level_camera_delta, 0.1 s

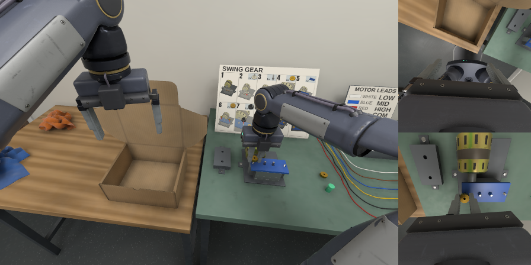R 186 445 402, 0 100 1, 100 0 -4, 20. L -147 235 292, 0 100 0, 98 0 18, 110. Base. Camera 535, 0 64 77, 100 0 0

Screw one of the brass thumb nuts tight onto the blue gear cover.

R502501501500500500480 L500500500500500500500 B500500500
